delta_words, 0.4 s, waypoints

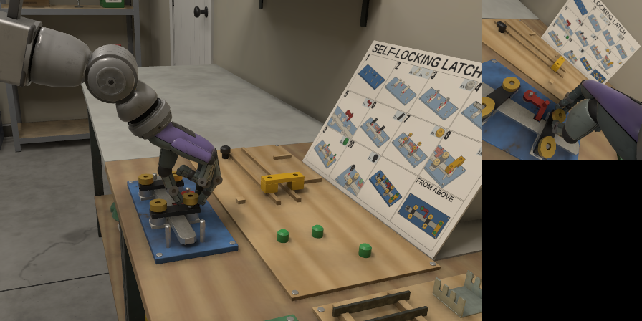R -72 327 707, -1 100 0, 95 1 32, 19, tips 14 30 122, 23 64 123, 6 64 123, -8 29 64, -17 31 56. Base. Camera 376, 1 35 94, 100 -3 0

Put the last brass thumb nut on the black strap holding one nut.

R right 0 cw 46 close 15t503511497i500493499m500495498r499500499l501500501 B500500500
